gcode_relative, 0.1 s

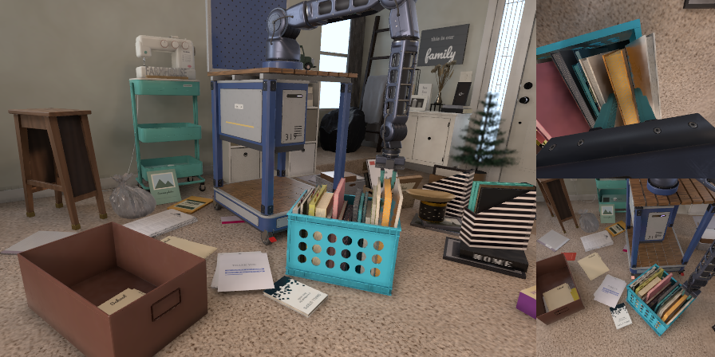R 705 61 375, 0 0 -100, 80 59 0, 31. Camera 1470 -1081 743, -79 55 -27, 57 82 2

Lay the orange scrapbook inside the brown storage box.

G91 G1 X0.0 Y0.0 Z0.0 A0.0 B0.0 C0.0 S3.7
